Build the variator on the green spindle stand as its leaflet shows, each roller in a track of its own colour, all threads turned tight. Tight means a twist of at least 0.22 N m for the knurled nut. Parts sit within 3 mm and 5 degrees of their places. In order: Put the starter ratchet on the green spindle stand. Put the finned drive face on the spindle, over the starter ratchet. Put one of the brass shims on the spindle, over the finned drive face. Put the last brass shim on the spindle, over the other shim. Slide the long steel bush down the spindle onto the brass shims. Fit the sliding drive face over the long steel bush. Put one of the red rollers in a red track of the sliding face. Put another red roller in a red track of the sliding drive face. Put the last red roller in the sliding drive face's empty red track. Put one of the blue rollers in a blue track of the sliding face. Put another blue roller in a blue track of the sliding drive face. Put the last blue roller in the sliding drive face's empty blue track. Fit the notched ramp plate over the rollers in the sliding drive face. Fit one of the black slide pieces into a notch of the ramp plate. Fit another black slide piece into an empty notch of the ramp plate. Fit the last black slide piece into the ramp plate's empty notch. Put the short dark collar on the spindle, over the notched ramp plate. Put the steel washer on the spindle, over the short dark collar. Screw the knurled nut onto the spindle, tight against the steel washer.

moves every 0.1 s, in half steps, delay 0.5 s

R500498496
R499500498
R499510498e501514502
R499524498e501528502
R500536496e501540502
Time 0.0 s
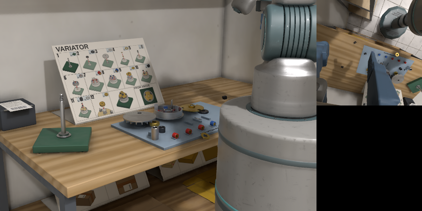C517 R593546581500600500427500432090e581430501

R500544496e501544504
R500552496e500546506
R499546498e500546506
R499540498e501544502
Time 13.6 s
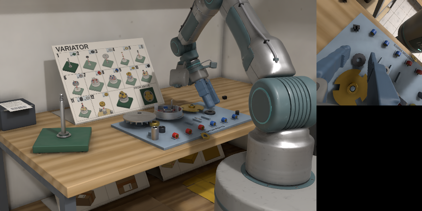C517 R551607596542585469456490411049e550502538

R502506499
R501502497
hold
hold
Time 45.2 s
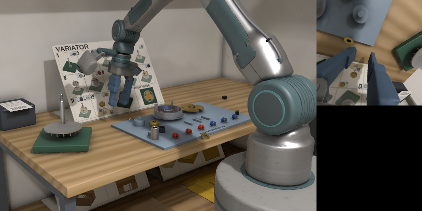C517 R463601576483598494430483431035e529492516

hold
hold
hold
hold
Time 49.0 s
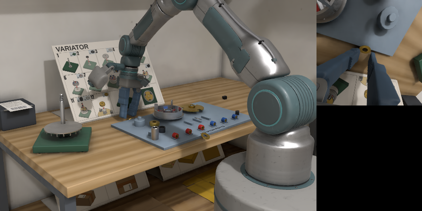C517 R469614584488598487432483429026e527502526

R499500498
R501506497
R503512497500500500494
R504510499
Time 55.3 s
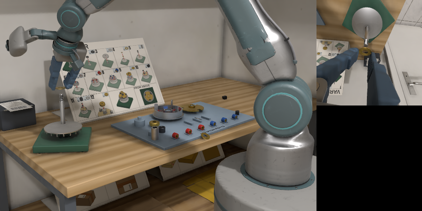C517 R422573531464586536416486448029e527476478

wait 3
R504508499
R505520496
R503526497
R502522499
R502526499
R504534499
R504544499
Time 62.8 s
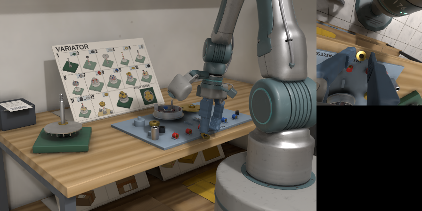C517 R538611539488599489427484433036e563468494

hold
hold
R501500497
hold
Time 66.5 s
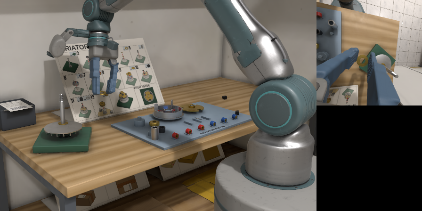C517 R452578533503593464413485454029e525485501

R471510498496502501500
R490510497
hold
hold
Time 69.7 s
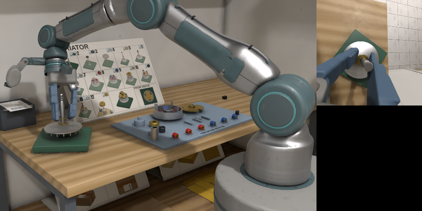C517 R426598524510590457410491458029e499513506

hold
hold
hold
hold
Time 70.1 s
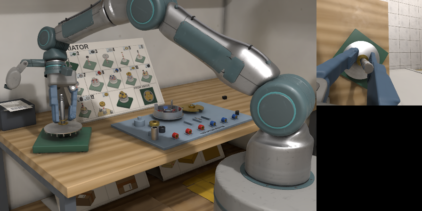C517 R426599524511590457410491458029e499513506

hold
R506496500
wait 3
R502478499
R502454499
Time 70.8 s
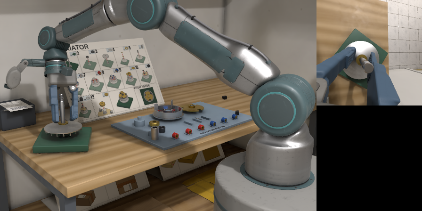C517 R426599524510590457410490458036e499513506

R502420499
R504396500
R515378501503500501500
R530380501504500500500
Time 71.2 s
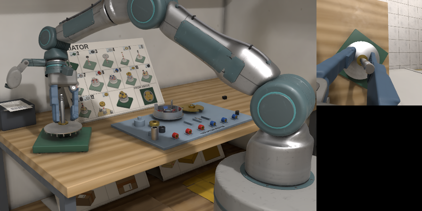C517 R426599524510590457410490458036e499512506

R559404503509500501500
R585444508514500503500
R607490511519500504500
R618528511521500505500
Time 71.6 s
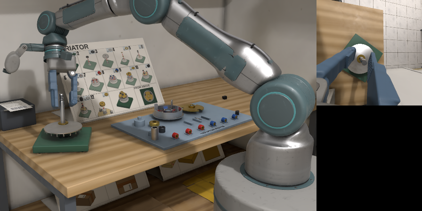C517 R426584524510590457410490458036e501508505

R618554511521500505500
R614564512520502503500
R612568513522502502500
R611568511522500502500
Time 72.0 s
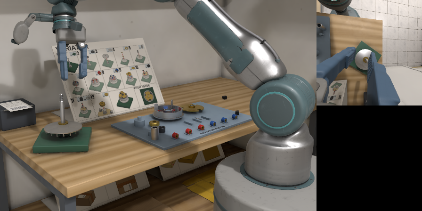C517 R437565525508593464410492458036e513493499

R611568509520500503500
R604568509520500503497
R589560509518500502497
R573550506513500501500
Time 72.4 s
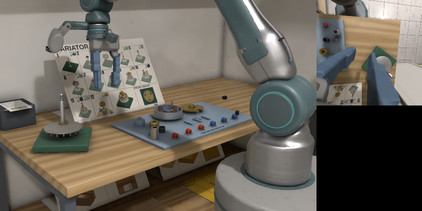C517 R461575528504597477410494458036e531477492

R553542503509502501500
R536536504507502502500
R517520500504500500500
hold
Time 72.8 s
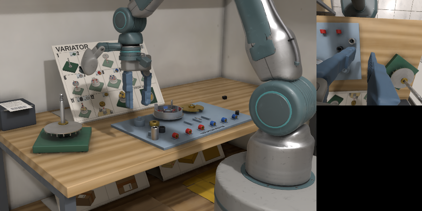C517 R483590531501600492410498457036e543471487

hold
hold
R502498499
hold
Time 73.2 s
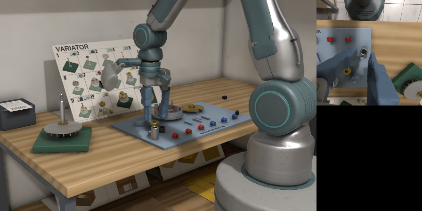C517 R495600532500600499409499458033e547469486

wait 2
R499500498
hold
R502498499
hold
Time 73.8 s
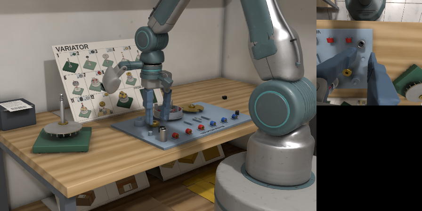C517 R496601532500600500409500458033e547469487

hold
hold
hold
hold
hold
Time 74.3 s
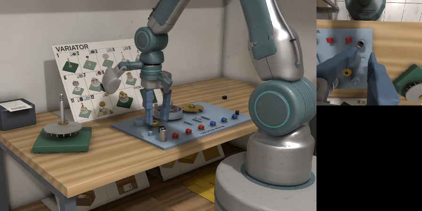C517 R495601532500600500409500458033e546470487

R514498492
R527498486
R533496481
R528498485
R518498491
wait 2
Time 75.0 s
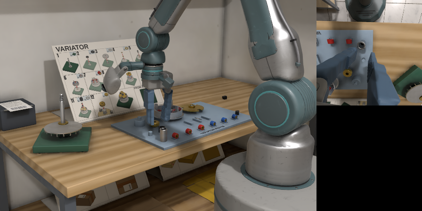C517 R497601531500600500409500458033e547469486

hold
hold
hold
hold
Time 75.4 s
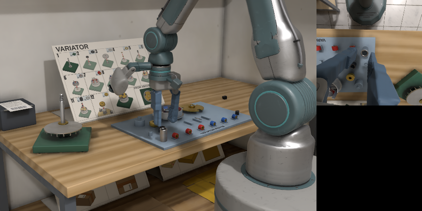C517 R502601529500600500409500458033e551468484

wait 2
R501504497500490500500
R503508497502480499500
R503512497502476499500
R503510497500478500500
hold
R502500499500496500500
R502506499
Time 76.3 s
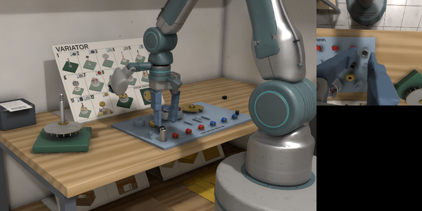C517 R502601529500600500410500455033e550468484

R501514497
R501522497
R502524499
R504522500
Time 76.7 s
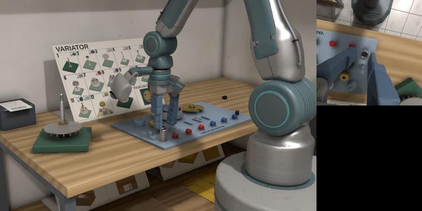C517 R502604528500600500418500443033e549468485

R504516500
R504510500
R502502499
hold
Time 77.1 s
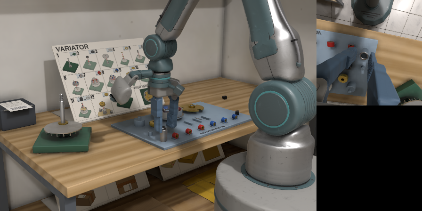C517 R502607528500600500418500443033e547469486

hold
hold
R500498500501500502483
hold
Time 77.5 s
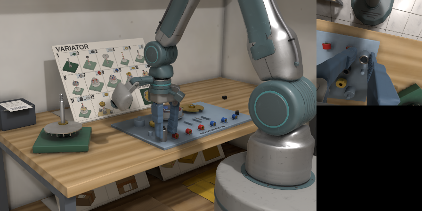C517 R503611528501600500418500443033e545471489

R502498499500500500500
hold
hold
hold
hold
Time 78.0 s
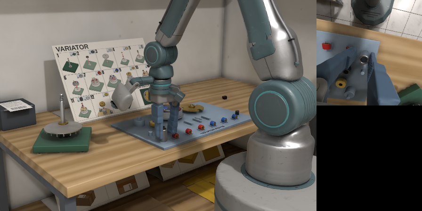C517 R503611528500600500418500443033e545470489

hold
R493476498
R478454500
R449436500
R422434502
R401434504
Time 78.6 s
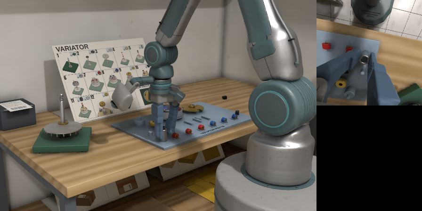C517 R503611529500600500418500443023e545470489

R394436504
R392438503
R390442504
R388444504
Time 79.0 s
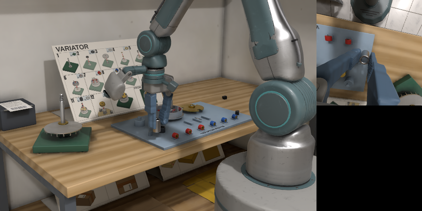C517 R495601529500600501418500443023e547469485

R388444504
R390444504
R390444504
R393448505
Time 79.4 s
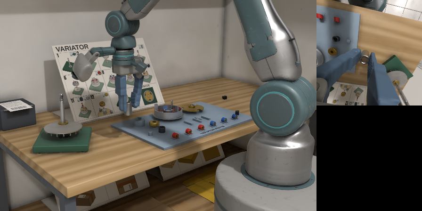C517 R472588529501600500418501443023e540471485

R399454504
R413464503
R432476502
R456494502
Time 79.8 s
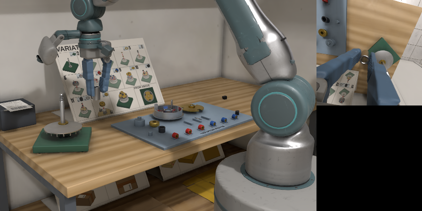C517 R448577530501600500418501443023e528477487

R477506502
R494506502
hold
hold
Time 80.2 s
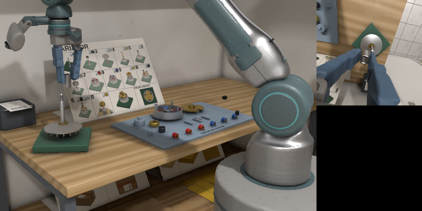C517 R428569531501600500418501443023e514487490

hold
R502498499
hold
hold
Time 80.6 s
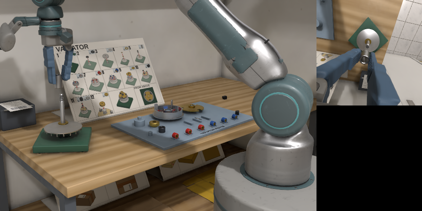C517 R423570531500600500418500443023e509492491

hold
hold
hold
hold
R513500489
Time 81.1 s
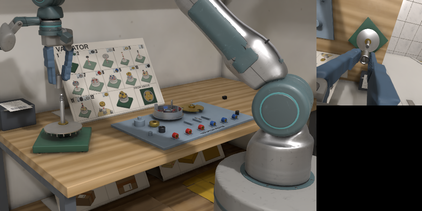C517 R423570531500600500418500443023e509492491

R519506478
R517510478
R509514490
R505520496
R504526499
R504528499
R504532500
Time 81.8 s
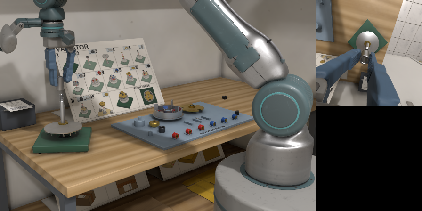C517 R425571528500600500418500443023e511490490

R503542501
R502552499
R502560499
R502558499
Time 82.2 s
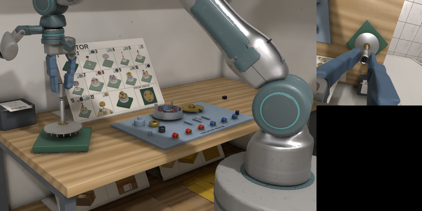C517 R425576527500600500418500443023e511490490

R504546500
R504530500
R504512499
hold
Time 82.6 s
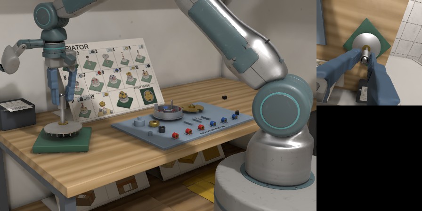C517 R425587527500600500418500443023e509492490

hold
R503496501
hold
hold
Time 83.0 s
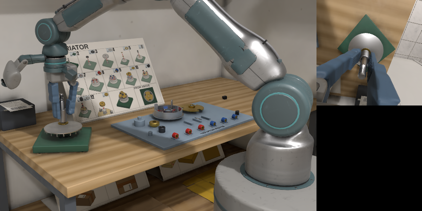C517 R425596527500600500418500443023e507494491

hold
R503494501
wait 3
R504498500500500500511
hold
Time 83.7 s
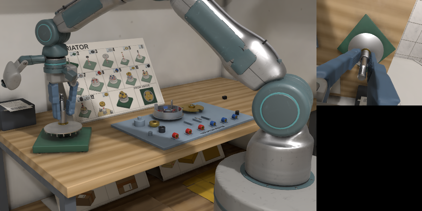C517 R425596527500600500418500443023e507495492

hold
hold
hold
hold
R502476499
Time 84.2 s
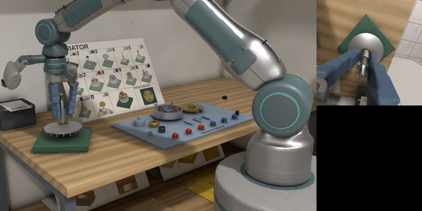C517 R425596527500600500418500443023e507495492

R502452499
R502418499
R506400500
R523396515500496500500
R544412532500490500500
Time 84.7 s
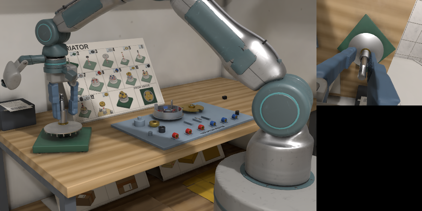C517 R425596527500600500418500443034e507495492

R573444556498484501500
R594476571500482500497
R604504580500480500500
R603518578499478498496
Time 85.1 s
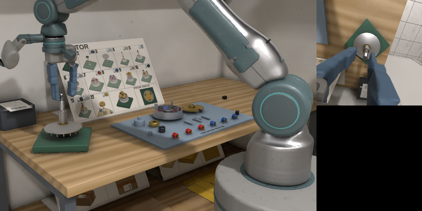C517 R426579528500600500418500443034e510491490

R600528577499478498500
R600530577502480499500
R602532577502480499500
R602530577502480499500
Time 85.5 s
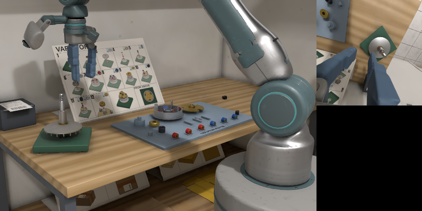C517 R441569540499600500425500433032e521483492

R600532577501478497497
R598532578501478497500
R598532578502480499500
R599532575502480499500
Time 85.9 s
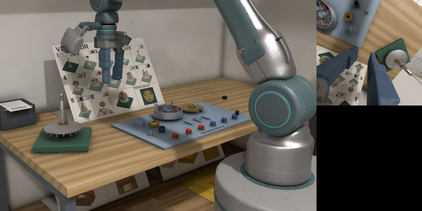C517 R462576557499600500437499422030e531480498

R599534574502480499500
R594536573501480497500
R580532564501484497497
R564528550502488499497
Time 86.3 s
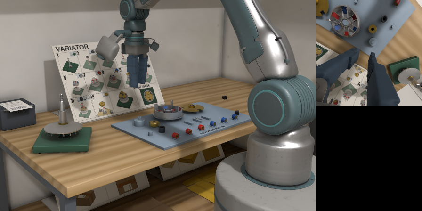C517 R483583574499600499450499413027e538480505

R545526534502490499500
R532526522502492499500
R517516511
hold
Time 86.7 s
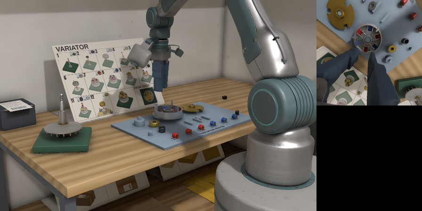C517 R503591590499600499464499407027e544483514

hold
hold
hold
hold
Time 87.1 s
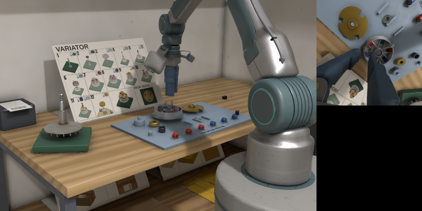C517 R512597598499600499470499405024e548486521

hold
hold
R496498495
hold
R498496494
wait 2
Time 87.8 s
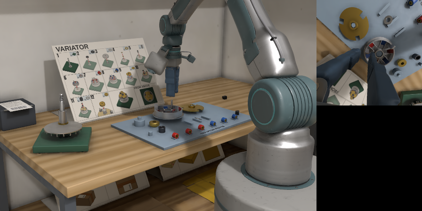C517 R512597598500600500470500405024e548486521

hold
hold
hold
hold
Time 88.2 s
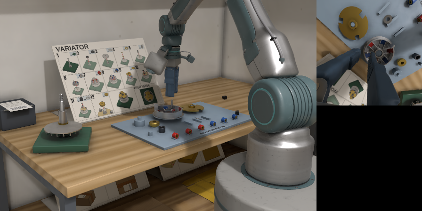C517 R512597597500600500470500405024e547486521

hold
R504510499
R506520498
R506524498
R501522497
R501526497
R500528500
R501524502
R501520502
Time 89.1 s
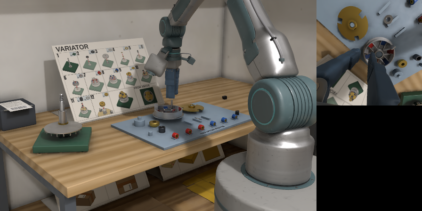C517 R512599597500600500470500405024e547487522

hold
hold
R501496497
R501498497
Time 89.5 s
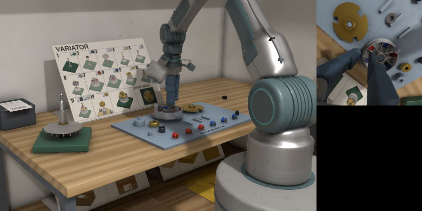C517 R513605597500600500470500405024e547489524

hold
hold
R499498498500500500476
hold
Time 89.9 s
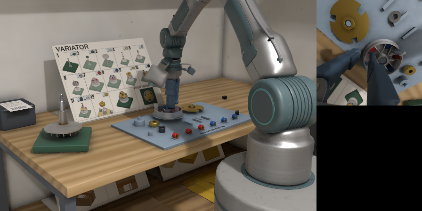C517 R513608598500600500470500405024e546490525

hold
R501496497
hold
hold
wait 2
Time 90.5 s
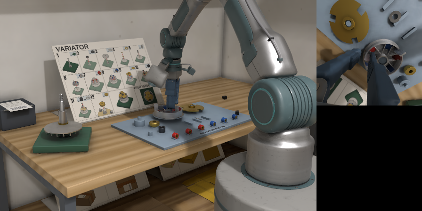C517 R513608598500600500470500405016e546490525

R499480498
R499462498
R499450496
R498446494
R481442484500502500500
R461440470
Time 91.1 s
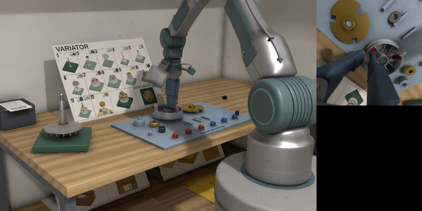C517 R513608598500600500470500405012e546490525

R434442450
R418444437498502501500
R406446429498504501500
R404452428
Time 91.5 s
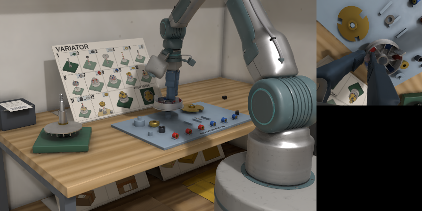C517 R512598598500600500470500405012e547487522

R404454428498502501500
R404456428498502501500
R405456429498504501500
R404458428
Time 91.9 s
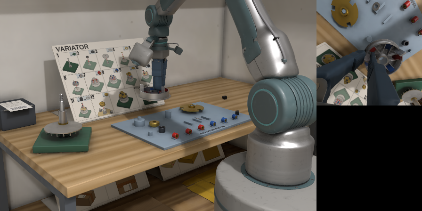C517 R498587587500600500468500405012e544482514

R404458428499502503500
R404458428501502502500
R405458429499504503500
R405462429
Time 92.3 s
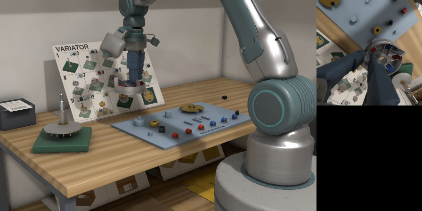C517 R478578572501600500466500406012e538480505

R408470432498502501500
R414478437
R428492446499502503500
R446506459499502503500
